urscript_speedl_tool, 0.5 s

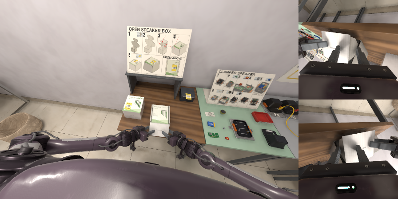R 122 692 249, -50 57 66, -87 -34 -36, 46. L 7 690 267, 67 57 47, -72 34 61, 47. Base. Head 10 52. Camera 746, 0 79 61, 100 0 0

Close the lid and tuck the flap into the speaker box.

speedl(in_tool([0.000, 0.000, 0.001, 0.00, 0.00, 0.00]), a=5) # right
rq_move(148) # right
speedl(in_tool([0.000, 0.000, 0.000, 0.00, 0.00, -0.01]), a=5) # left
rq_move(149) # left
set_base([0.000, 0.000, 0.000])
set_head([0.00, 0.00])
